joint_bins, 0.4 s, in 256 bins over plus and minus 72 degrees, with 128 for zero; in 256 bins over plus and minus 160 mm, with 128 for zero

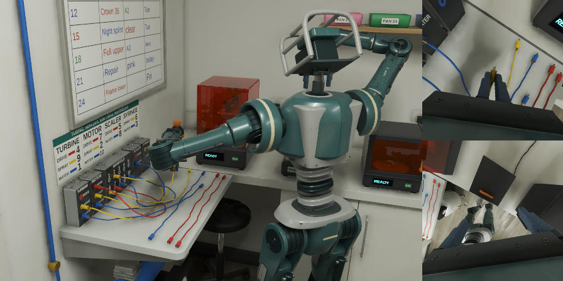R joints -12 133 44 109 139 -96 44, 334 -250 428, 0 0 -100, 0 -100 0, 110. L joints 37 70 -49 105 67 -54 9, 497 346 73, 47 -19 -86, -38 -93 0, 12. Torso joints 499. Base. Camera -1064 913 773, 85 -41 -33, -42 -91 2

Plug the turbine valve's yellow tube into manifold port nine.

128 128 128 128 128 128 128 255 134 136 136 138 117 107 173 0 128 128 128 128
